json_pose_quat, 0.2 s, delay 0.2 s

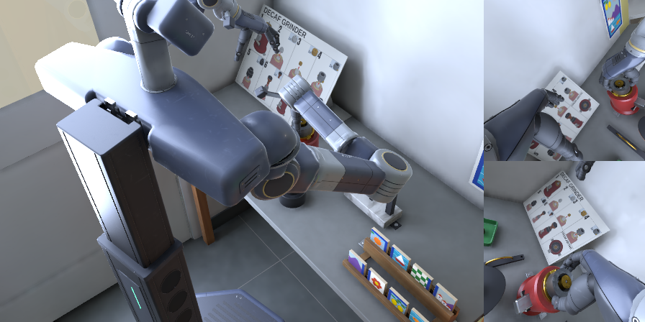R 478 2 945, 0 0 -100, 92 39 0, 51, tips 15 13 124, 24 79 126, 7 80 125, -10 43 56, -22 42 51. L 516 189 1094, 0 0 -100, -83 56 0, 96, tips 15 12 123, 21 -106 124, 4 -106 125, -13 -107 122, -28 -104 102. Base. Camera -432 -672 1981, 48 50 -72, 65 -75 -8
{"right": {"position": [0.478, 0.002, 0.945], "rotation": [0.002, -0.553, -0.833, 0.000], "gripper": 0.051, "thumb": [0.015, 0.013, 0.124], "index": [0.024, 0.079, 0.126], "middle": [0.007, 0.080, 0.125], "ring": [-0.010, 0.043, 0.056], "little": [-0.022, 0.042, 0.051]}, "left": {"position": [0.516, 0.189, 1.094], "rotation": [0.000, -0.469, 0.883, -0.001], "gripper": 0.096, "thumb": [0.015, 0.012, 0.123], "index": [0.021, -0.106, 0.124], "middle": [0.004, -0.106, 0.125], "ring": [-0.013, -0.107, 0.122], "little": [-0.028, -0.104, 0.102]}, "base": [0.000, 0.000, 0.000]}

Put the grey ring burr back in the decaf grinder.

{"right": {"position": [0.478, 0.002, 0.959], "rotation": [0.002, -0.553, -0.833, 0.001], "gripper": 0.059, "thumb": [0.015, 0.009, 0.124], "index": [0.024, 0.083, 0.125], "middle": [0.007, 0.084, 0.126], "little": [-0.021, 0.041, 0.052]}}
